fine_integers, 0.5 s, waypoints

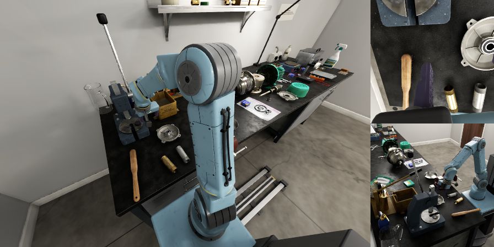R 528 82 1086, 28 13 -95, 16 -98 -9, 72. Camera 11 141 1506, 62 -38 -69, -52 -85 0
52782,8158,108637,-29886,-2168,-4407,7200

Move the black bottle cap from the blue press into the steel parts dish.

54390,8910,107081,-29046,-7836,-5173,7199
